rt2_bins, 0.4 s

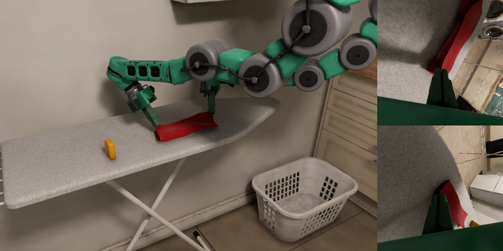R 417 87 915, -45 45 -77, -64 44 63, 2. L 483 292 916, -58 -20 -79, -80 -5 60, 2. Base. Camera -310 908 1453, 64 -61 -47, -69 -72 0

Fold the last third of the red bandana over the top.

0 129 128 125 130 133 127 254 129 127 124 130 134 129 254 128 128 128
